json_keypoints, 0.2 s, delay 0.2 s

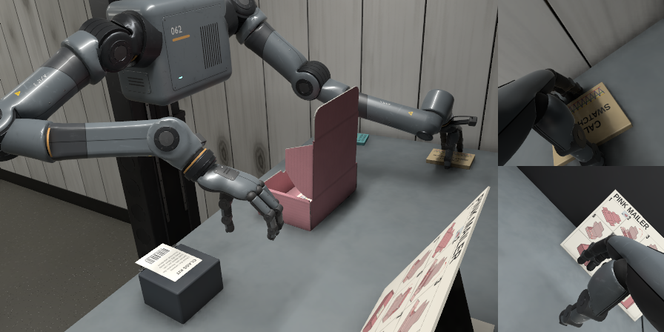R 483 -290 157, 15 5 -99, 94 30 15, 78, tips 17 -1 124, 28 94 125, 6 94 125, -17 94 121. L 647 474 16, 8 4 -100, 6 -100 -3, 96, tips 17 11 122, 29 -105 124, 6 -105 125, -18 -104 121. Base. Camera 945 -863 627, -56 71 -43, 80 59 -8
{"right": {"points": [465.9, -295.9, 276.0, 437.4, -304.7, 149.9, 529.5, -274.8, 165.0], "thumb": [17.4, -0.7, 124.0], "index": [27.9, 93.8, 124.9], "middle": [5.6, 93.8, 124.8], "ring": [-16.8, 93.5, 121.3]}, "left": {"points": [637.6, 469.8, 135.2, 650.1, 416.4, 13.7, 643.5, 532.2, 17.5], "thumb": [17.4, 11.0, 122.3], "index": [28.9, -104.6, 124.0], "middle": [5.6, -104.8, 125.0], "ring": [-17.7, -104.3, 121.3]}, "base": [0.0, 0.0, 0.000]}

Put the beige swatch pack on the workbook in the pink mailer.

{"right": {"points": [466.0, -296.0, 275.9, 437.1, -304.8, 149.7, 529.9, -274.8, 165.0], "thumb": [17.3, -0.7, 123.9], "index": [28.2, 94.0, 124.9], "middle": [5.6, 94.0, 124.8], "ring": [-16.9, 93.7, 121.3]}, "left": {"points": [637.7, 469.8, 135.4, 650.0, 420.2, 14.0, 643.7, 528.1, 17.5], "thumb": [17.0, 5.8, 123.6], "index": [28.9, -100.0, 125.2], "middle": [5.6, -101.5, 124.8], "ring": [-17.7, -99.6, 121.3]}}
